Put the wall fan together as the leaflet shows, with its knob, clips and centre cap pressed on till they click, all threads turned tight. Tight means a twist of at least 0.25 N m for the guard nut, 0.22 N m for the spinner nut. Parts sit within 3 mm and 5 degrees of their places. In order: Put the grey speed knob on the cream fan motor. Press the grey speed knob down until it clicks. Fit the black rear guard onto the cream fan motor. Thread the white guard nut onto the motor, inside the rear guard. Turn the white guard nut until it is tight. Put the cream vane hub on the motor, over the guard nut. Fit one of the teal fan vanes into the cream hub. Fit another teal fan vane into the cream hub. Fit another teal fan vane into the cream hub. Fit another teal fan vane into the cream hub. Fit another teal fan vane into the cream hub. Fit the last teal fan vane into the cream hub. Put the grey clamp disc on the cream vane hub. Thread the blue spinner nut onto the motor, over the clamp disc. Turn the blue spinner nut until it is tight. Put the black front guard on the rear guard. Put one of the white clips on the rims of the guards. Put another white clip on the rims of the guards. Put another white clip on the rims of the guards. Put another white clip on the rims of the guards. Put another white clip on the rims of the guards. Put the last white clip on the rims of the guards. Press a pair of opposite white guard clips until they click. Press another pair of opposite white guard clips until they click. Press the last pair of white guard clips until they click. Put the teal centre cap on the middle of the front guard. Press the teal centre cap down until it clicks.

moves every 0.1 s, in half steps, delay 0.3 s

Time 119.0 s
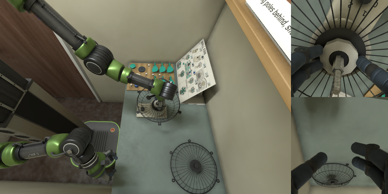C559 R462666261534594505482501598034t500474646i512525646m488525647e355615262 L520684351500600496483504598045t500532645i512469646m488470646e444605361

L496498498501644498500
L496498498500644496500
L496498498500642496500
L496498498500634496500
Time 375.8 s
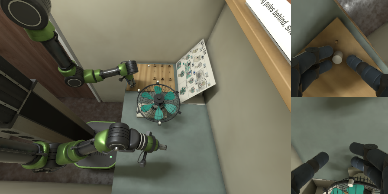C559 R511659279534594505408532521030t500476646i512523647m488523647e399649267 L469711407506600493435510575019t500519646i512482647m488483647e394649376

Lt500494500i500506500m500506500
hold
Lt500494500i500506500m500506500
Lt500494500i500506500m500506500
Lt500494500i500506500m500506500
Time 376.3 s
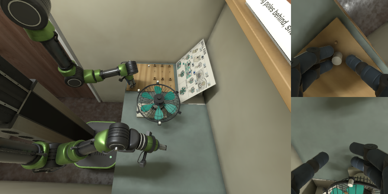C559 R511659279534594505408532521030t500476646i512523647m488523647e399649267 L469711407506600493435509575011t500515646i512486647m488486647e394649376

Lt500499500i500503500m500502500
Lt500496498i500503498m500503498
hold
Lm500503498
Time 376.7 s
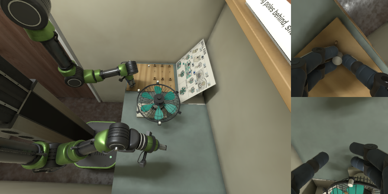C559 R511659279534594505408532521030t500476646i512523647m488523647e399649267 L469711407506600493435510575004t500511647i512490648m488490648e394649376

hold
hold
hold
hold
hold
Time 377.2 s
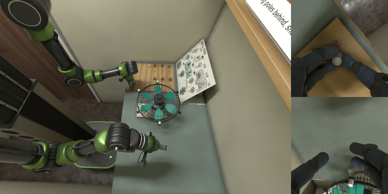C559 R511659279534594505408532521030t500476646i512523647m488523647e399649267 L469711407506600493435510575003t500511646i512490647m488490647e394649376

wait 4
L507490499502494496500
L524476501504482488500
L551468501507462479500
L579472505505442469500
L598480506503428463500
L609488511498420461500
